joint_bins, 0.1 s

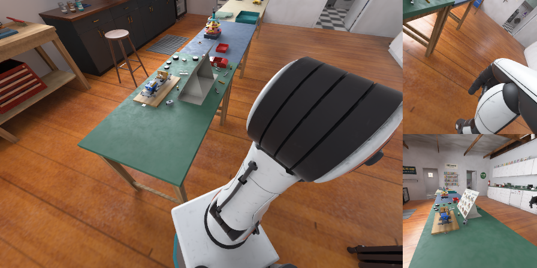R joints 73 -3 136 44 25 -77, 268 -413 108, 0 1 -100, 70 -72 -1, 41, tips 21 23 177, 21 109 178, 9 62 105, -14 57 93, -30 56 85. Torso joints 524. Base. Camera 8 125 733, 57 -24 -79, -39 -92 0

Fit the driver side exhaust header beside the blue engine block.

128 128 128 128 128 128 77 128 128 128 128 128 128 128 128 128 128 128 128 128 128 128 128 136 103 139
